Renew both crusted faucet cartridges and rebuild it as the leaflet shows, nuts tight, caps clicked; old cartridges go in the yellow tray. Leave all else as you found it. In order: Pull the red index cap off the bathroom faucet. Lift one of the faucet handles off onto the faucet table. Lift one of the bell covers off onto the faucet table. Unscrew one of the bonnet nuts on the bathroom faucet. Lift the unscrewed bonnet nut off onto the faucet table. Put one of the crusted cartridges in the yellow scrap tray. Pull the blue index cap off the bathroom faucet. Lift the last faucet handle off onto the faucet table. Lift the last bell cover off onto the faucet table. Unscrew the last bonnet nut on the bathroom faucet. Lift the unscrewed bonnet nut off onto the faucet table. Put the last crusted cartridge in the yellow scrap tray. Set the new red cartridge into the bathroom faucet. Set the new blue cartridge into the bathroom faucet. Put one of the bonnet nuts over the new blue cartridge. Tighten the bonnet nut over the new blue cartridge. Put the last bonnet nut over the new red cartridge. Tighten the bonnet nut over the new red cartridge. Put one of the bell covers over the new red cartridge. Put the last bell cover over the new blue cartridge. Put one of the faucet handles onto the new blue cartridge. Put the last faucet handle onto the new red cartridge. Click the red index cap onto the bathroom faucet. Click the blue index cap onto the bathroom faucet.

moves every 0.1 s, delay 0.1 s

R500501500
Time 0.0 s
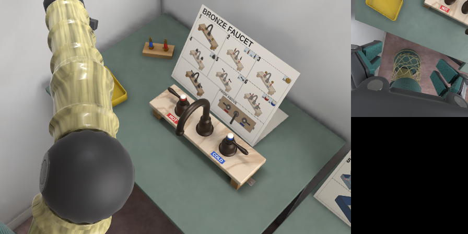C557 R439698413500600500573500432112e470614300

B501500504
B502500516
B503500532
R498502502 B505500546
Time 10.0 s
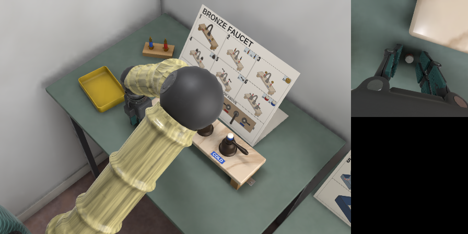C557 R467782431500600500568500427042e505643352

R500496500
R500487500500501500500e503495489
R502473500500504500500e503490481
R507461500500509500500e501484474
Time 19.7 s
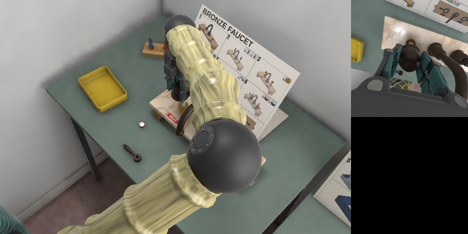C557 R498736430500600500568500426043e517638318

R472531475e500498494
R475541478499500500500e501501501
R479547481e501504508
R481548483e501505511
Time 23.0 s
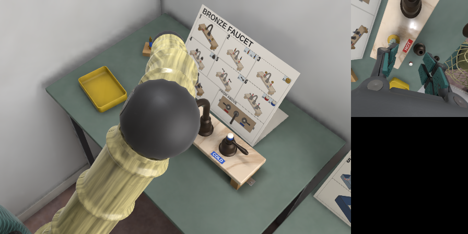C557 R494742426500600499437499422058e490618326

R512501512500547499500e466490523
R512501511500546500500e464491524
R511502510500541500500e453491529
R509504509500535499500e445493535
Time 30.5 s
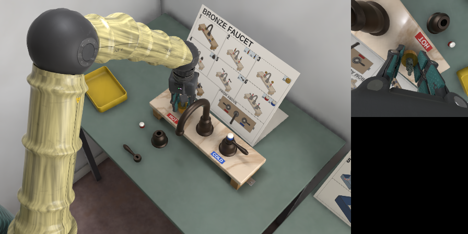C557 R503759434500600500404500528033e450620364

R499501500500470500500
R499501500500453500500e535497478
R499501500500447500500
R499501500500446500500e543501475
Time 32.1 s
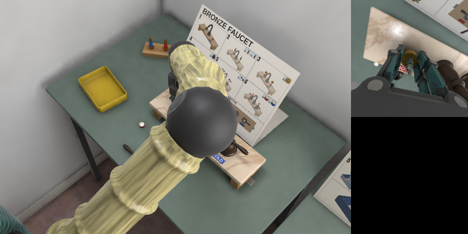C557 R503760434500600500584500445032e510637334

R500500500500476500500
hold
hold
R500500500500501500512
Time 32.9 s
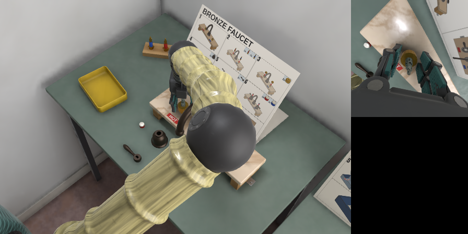C557 R503759434500600500599500484045e516642331

R499501500500518500500e492493502
R499501500500540500500
R498500500500551500500e472477511
R498500500500554500500
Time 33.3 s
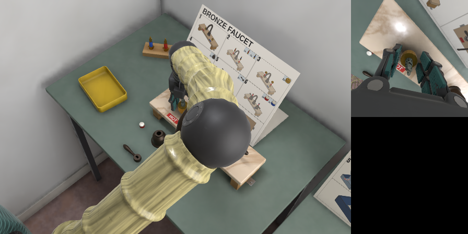C557 R503760434500600500585500447045e509636334

R500501500500554500500e466476514
R500501500500553500500
R499501500500553500500e462480516
R499500500500554500500
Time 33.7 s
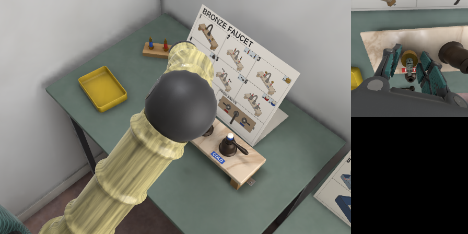C557 R503760434500600500530500404045e498628339

R500500500500554500500e460484517
R500500500500553500500
R500501500500553500500e459488519
R499501500499553500500e459491520
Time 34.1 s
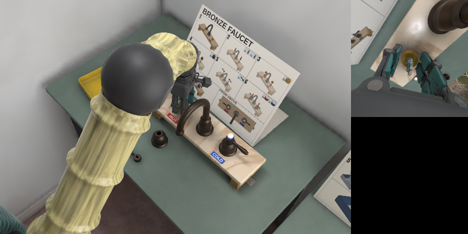C557 R503759434499600500450500413045e480622348

R499501500499553500500
R499501500500553499500e458495520
R499501500500553499500
R500501499500552500500
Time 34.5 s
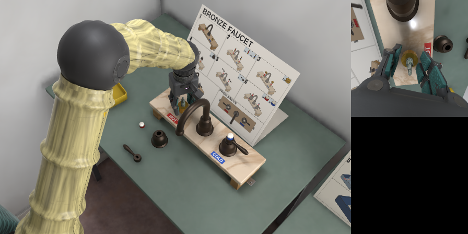C557 R503759434500600500403500477045e462619357

R500501500500535500500e473501513
R500501500500513500500
R500501499500502500500
hold
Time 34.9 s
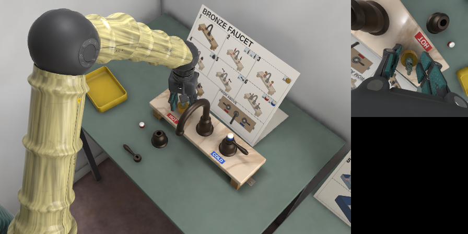C557 R503759434499600500404499528045e451620363

hold
hold
R500501500500500500460
R500501500500500500460
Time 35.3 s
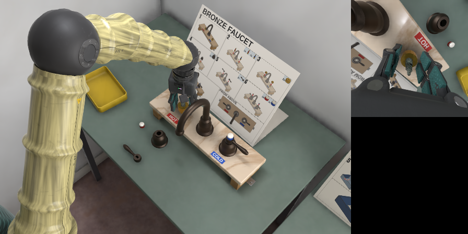C557 R503759434500600500404500528045e451620363

R500501500500500500460
R499501500500500500490
R499501500500491500490
R499501500500470500490
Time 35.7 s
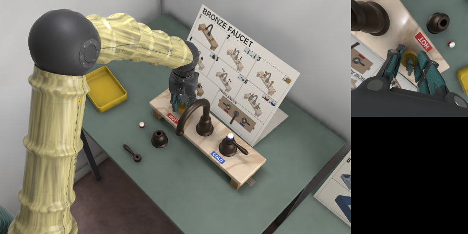C557 R503759434500600500404500528033e451620363

R499500500500453500500e534497479
R499500500500447500500
R499500500500446500500e542501475
R499500500500446500500
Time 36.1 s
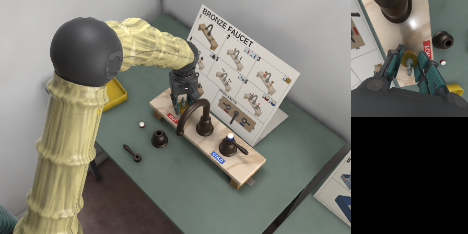C557 R503759434500600499405500469033e463619357

R499500500500446501500e543507476
R499500500500446501500
R499500500500446501500e544512476
R499500500500447501500
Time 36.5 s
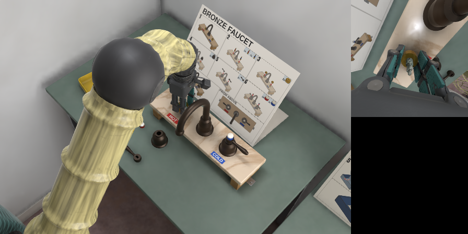C557 R503759434501600499467499405033e485623345

R499500500500447501500e544518478
R499500500500446501500
R499500500500446501500e541523481
R499500500499447501500
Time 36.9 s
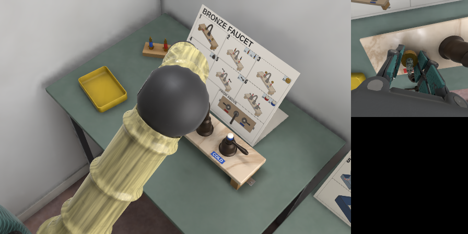C557 R503759434501600500537499407033e498629338

R499500500499447501500e535525484
R499500500499446501500
R499499500499455501500e526522489
R499500500500476500500
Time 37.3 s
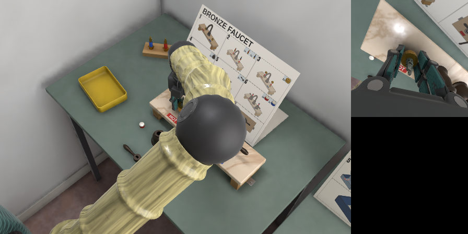C557 R503759434500600500593500464033e513640332

R499500500500493500500
hold
hold
R499500500500500500512
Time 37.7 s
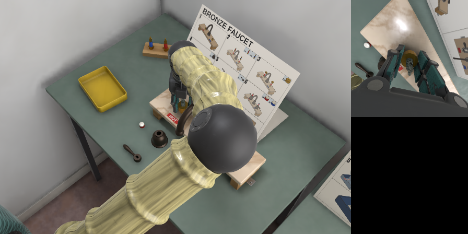C557 R503759434500600499599500484033e517643331

hold
hold
hold
R500501500500509500500
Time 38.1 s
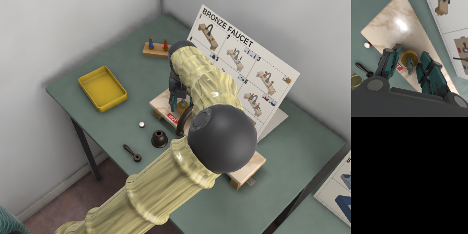C557 R503759434500600500599500484045e517643331

R500501500500530500500e485486505
R499500500500547500500
R498500500500553500500e470476511
R499500500500553500500
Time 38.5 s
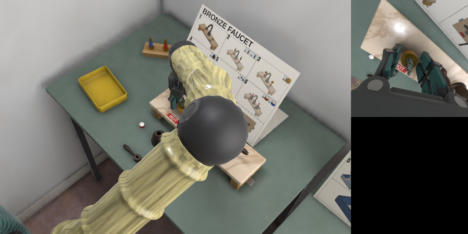C557 R503759434500600500579500439045e508635335

R500501499500553500500e465477514
R500501500500554500500
R499501500500554500500e462480516
R499500500499553500500
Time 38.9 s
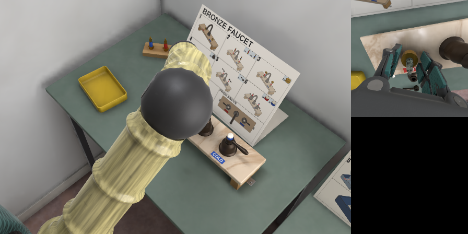C557 R503759434500600500509500400045e492626342

R500500500499553500500e460485518
R500501500500553499500
R499501500500553499500e459489518
R499500500500553500500
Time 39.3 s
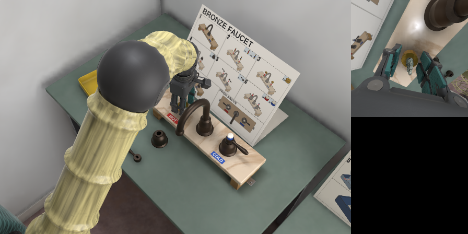C557 R503759434500600499442499419045e478621349

R500501500500554500500e459494520
R500501500500554499500
R499501500500553499500e458499521
R499501500500544500500
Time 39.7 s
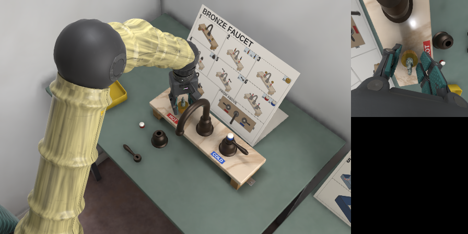C557 R503759434500600500400500497045e456619360

R501501499500524500500
hold
hold
hold
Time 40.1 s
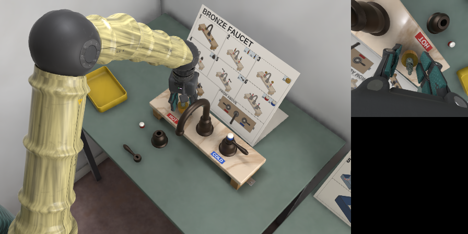C557 R503759434500600500404500528045e452620363

R499501500500500500460
R499501500500500500460
R500501500500500500461
hold
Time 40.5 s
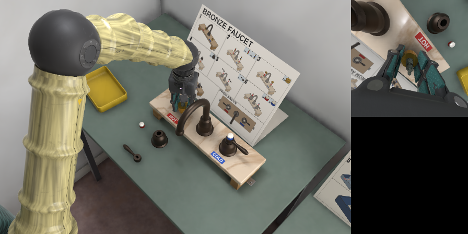C557 R503759434500600500404500528033e451620363

R499501500500491500500
R499501500500470500500
R499500500500453500500e536497478
R499500500500447500500
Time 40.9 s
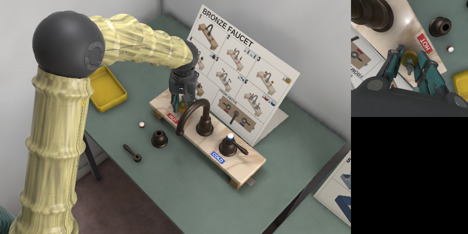C557 R503759434500600499400500499033e460619358

R499500500500446501500e544502475
R499500500500446501500
R499500500500446501500e545507475
R499500500500446501500
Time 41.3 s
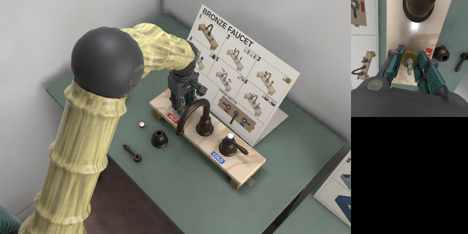C557 R503759434501600499425500434033e472620352

R499500500500446501500e546513476
R499500500500446501500
R499500500499446502500
R499500500499446501500e542522480
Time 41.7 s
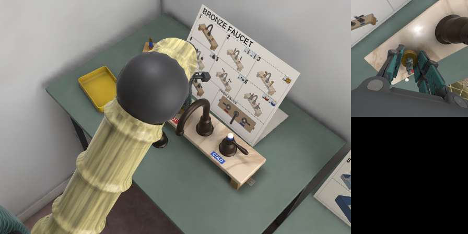C557 R503759434501600500497500400033e491625342

R499500500500447501500
R499500500500447501500e537524483
R499500500500446501500
R499500500500446501500e533526485
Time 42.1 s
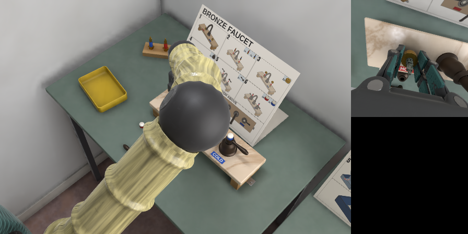C557 R503759434500600500578500437032e510637333

R499500500500455500500
R499500500500476501500
hold
hold
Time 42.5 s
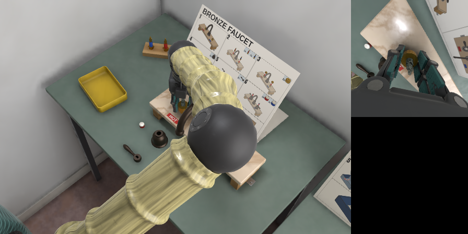C557 R503759434500600500599500483032e517643331

R499500500500500500512
hold
hold
hold
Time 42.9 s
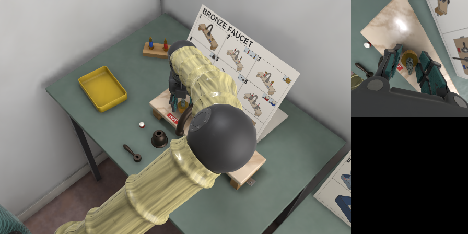C557 R503759434500600500599500484045e517643330

R500501500500502500500
R499501500500519500500e494493501
R499500500500540500500
R499500500500551500500
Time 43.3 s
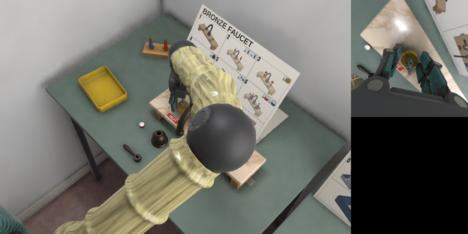C557 R503759434500600500594500465045e513639332

R499500500500553500500e469476511
R500501500500553500500
R500501500500554500500e465478514
R499501500500554500500
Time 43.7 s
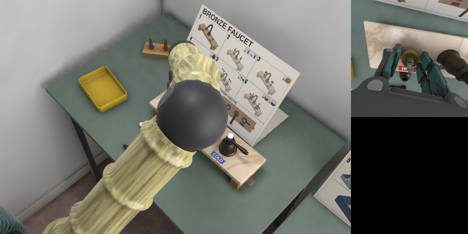C557 R503759434500600500539500408045e499629338

R499500500500553500500
R500500500500553500500e461483517
R500501500500553500500
R500501499500553500500e460488518
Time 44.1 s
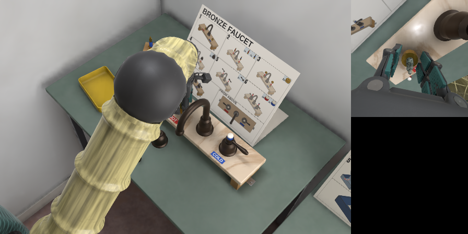C557 R503759434499600500469500405045e486623345

R499500500499553500500
R499500500499553500500e458492520
R500501500500554499500e459495520
R500502500500554499500
